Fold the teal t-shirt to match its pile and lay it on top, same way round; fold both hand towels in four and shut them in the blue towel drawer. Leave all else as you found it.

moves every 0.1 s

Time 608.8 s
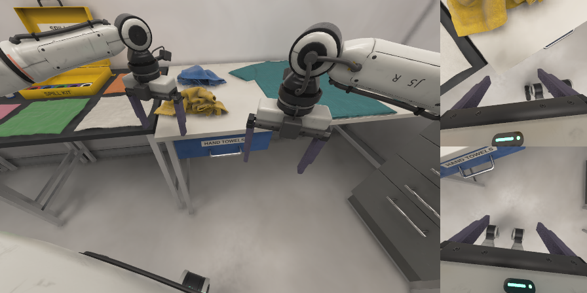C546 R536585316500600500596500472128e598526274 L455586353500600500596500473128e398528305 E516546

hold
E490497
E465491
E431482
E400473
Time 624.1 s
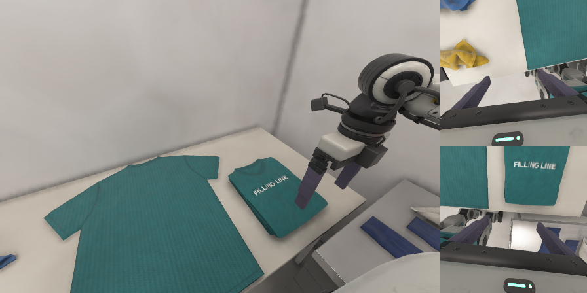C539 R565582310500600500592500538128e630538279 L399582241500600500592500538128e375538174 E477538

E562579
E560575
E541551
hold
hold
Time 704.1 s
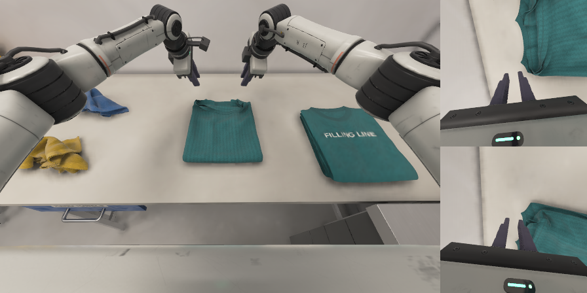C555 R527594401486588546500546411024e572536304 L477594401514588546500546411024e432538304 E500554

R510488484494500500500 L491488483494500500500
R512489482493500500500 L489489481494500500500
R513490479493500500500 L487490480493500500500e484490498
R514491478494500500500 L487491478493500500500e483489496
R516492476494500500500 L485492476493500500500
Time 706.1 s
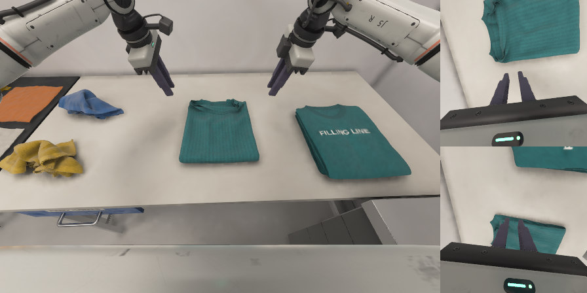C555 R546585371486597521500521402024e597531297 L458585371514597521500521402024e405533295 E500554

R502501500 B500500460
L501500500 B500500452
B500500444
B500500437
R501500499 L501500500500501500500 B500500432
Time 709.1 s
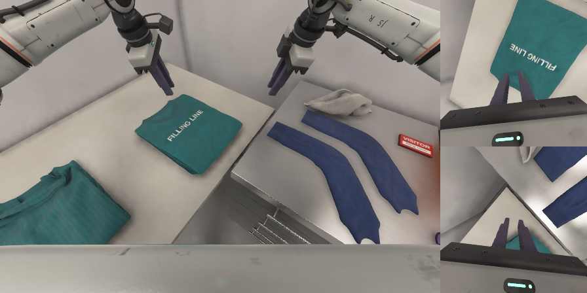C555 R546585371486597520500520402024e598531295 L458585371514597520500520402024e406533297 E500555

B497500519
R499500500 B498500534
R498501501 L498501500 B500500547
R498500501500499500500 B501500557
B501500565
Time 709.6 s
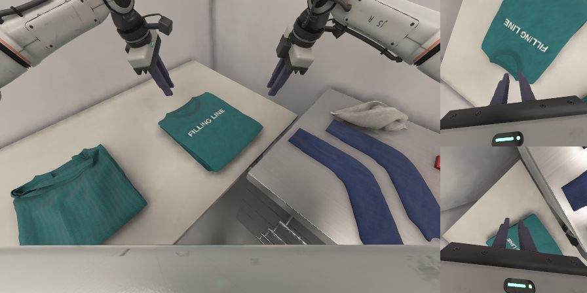C555 R546585371486597521500521402024e599531293 L458585371514597521500521402024e408533299 E500554

R499500500 L499500500 B500500571
B500500574
B500500573
B500500570
B500500564
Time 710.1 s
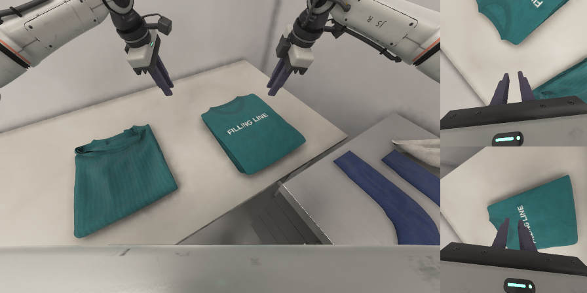C555 R546585371486597520500521402024e599531293 L458585371514597521500521402024e408533299 E500554

B500500556
L501500500 B500500545
B500500532
R502500499 L502500500 B500500518
hold
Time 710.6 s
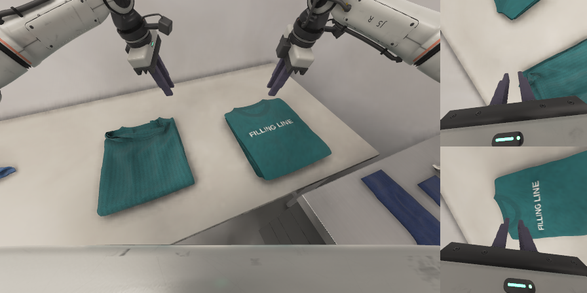C555 R546585371486597521500521402024e598531296 L458585371514597521500521402024e406533297 E500554

R502500500 L502500500
hold
hold
hold
R485501490498505500526 L493504494501505502540
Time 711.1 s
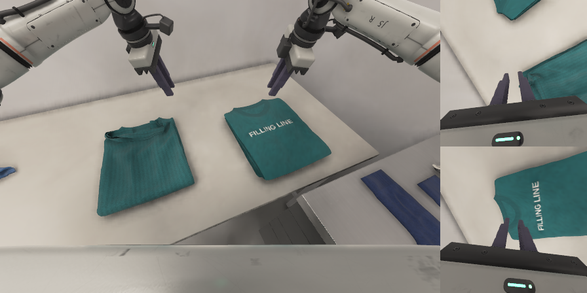C555 R546585371486597520499521402024e598531296 L458585371514597521499521402024e406533297 E500554

R471503480497510500500 L487508488501510505540
R464503476496511500500 L483511485501512506540
R465504476496511500500 L484510486501513506540
R466506476495512500500 L485510486501513506540
R465507476495512500500 L486510486501512506522
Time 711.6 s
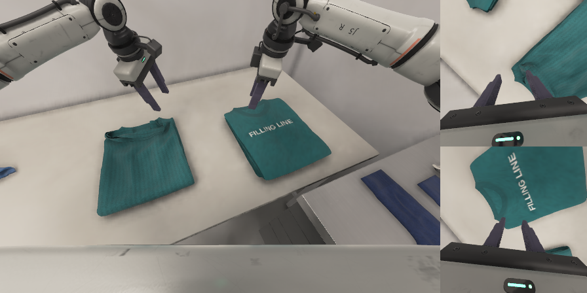C555 R527588358490598516478513403050e592531299 L450590363508598521474522406078e398535292 E500554

R466507476496512501500 L486510487501512506500
R467507475496511501500 L486510487501512506500
R467508476496511500500 L487510487501512506500
R466508476496512500500 L488510488501512506500
R467508476495512500500 L488510488501512506500
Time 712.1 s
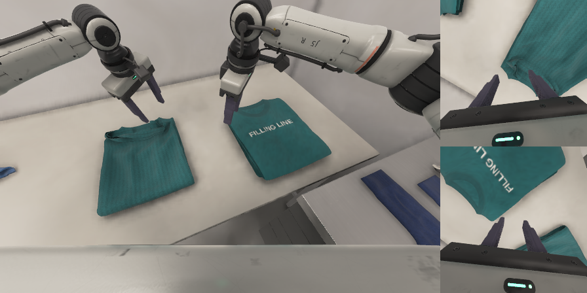C555 R509592344493599510457506410050e581532302 L443596356502597522451520415080e391536287 E500554

R468509476495511501500 L489510488501512506500
R468509476496512501500 L489511489501512506500
R467510475497513500500 L490510489501512506500
R465510473497513499500 L490509488500512505500
R463510472498514499500 L491509487499512505500
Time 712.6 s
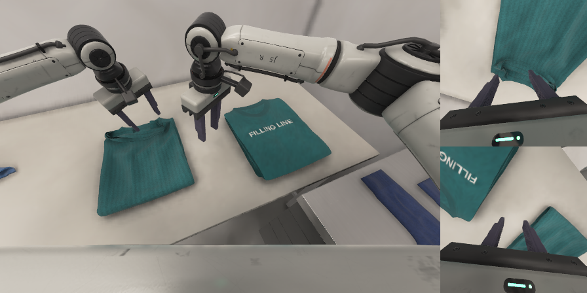C555 R490597330495600505437501422050e567535305 L437601350497597524431515429080e386538282 E500554

R462510470498515500500 L491509486499512505500
R461511469498515500500 L491509486499512505500e491499490
R461513469498515499500 L492509487499512504500e492498491
R463514471499515499500 L492509488499512504500
R467516474499515499500 L492509489499512505500
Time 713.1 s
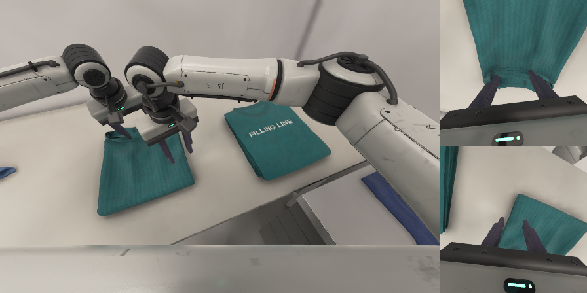C555 R469604314498600503418500443050e547538303 L432606343494597524415507447080e381538277 E500554

R472516477498515499500 L494510490499512505500
R479519482498515499500 L496513492499512505500
R486522488498514500500 L497515495499511504500
R493529494499509500500 L498519498499508503500
R498533499500504500500 L499522499
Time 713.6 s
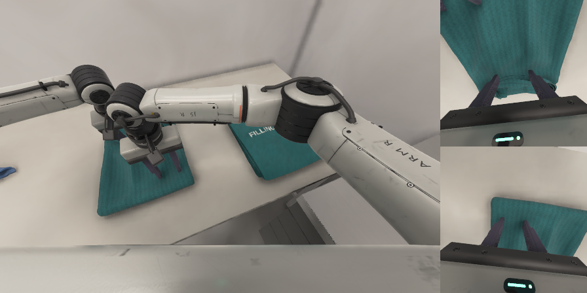C555 R461617307500600500407500463050e536544300 L430615340491597524407500464080e380540275 E500554

R499522500 L500515500
R500508500
hold
hold
hold
L497502508
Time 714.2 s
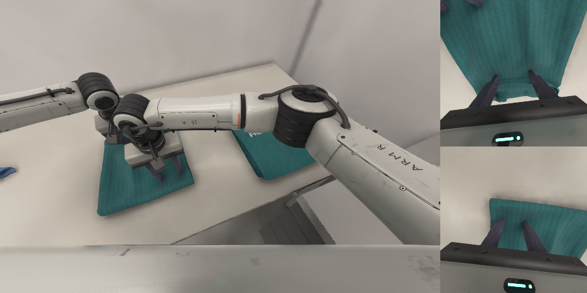C555 R461621307500600500407500464050e535547299 L430617339491597524407500464080e380542275 E500554

R500502500 L494504517
L492504520
L492502520
L492501520
L493501520
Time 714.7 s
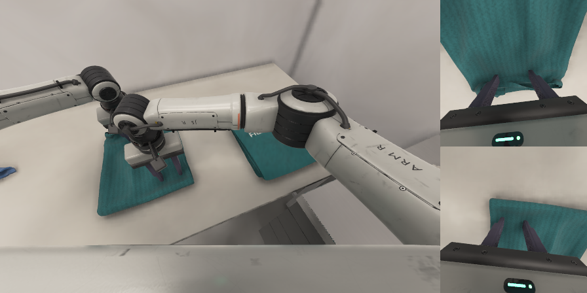C555 R461621307500600500407500464050e535547299 L426619349491597523407500464080e383543278 E500554

L493501520
L492501521
L492501521
L492501520
L492500520e508497508
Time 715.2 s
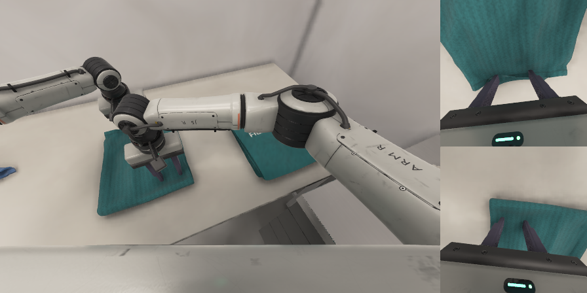C555 R461621307500600500407500464050e535547299 L422619360491597523407500464080e387543283 E500554

L492500520
L492500520
L493500519
L495500512
hold
